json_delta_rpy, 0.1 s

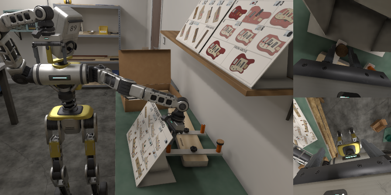R 278 22 512, 0 0 -100, 0 -100 0, 110. L 421 584 128, 4 -25 -97, -98 -18 0, 37. Base. Camera 1285 326 783, -90 14 -42, 13 99 4

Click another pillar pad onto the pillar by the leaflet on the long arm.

{"left": {"position": {"x": 0.5, "y": 0.7, "z": -0.6}, "grip": 0.24}}
